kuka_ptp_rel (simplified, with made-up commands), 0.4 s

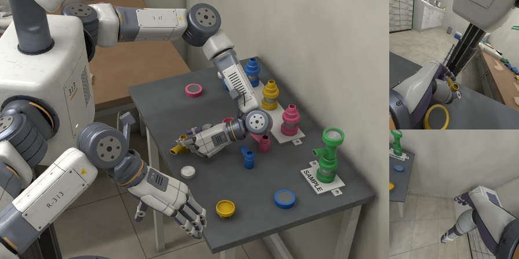R joints 114 88 -83 135 85 -86 47, 401 -330 319, 0 0 -100, 100 0 0, 96, tips 15 -12 123, 21 106 124, 4 106 125, -13 107 122, -28 104 102. L joints 79 31 -117 77 142 -101 -61, 343 198 56, -76 45 -46, 51 86 0, 18, tips 15 -24 125, 15 -71 126, 6 -44 64, -10 -42 57, -22 -41 51. Torso joints 740. Base. Camera 561 -1046 1186, -11 74 -66, 99 14 -1

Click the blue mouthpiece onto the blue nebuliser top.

R: PTP_REL {A1 -0.16, A2 0.06, A3 -0.15, A4 0.01, A5 -0.19, A6 0.21, A7 -0.02}
L: PTP_REL {A1 3.58, A2 1.90, A3 0.61, A4 4.00, A5 1.93, A6 -0.98, A7 2.87}
L: GRIP(54.8)
L: SET_thumb({thumb_x -0.1, thumb_y 14.3, thumb_z 0.9})
L: SET_index({index_x -0.1, index_y -13.4, index_z 0.8})
L: SET_middle({middle_x 0.0, middle_y -0.5, middle_z 6.6})
L: SET_ring({ring_x 0.1, ring_y 0.7, ring_z 4.0})
L: SET_little({little_x 0.2, little_y 0.7, little_z 4.7})
SET_torso({t1 1.1})
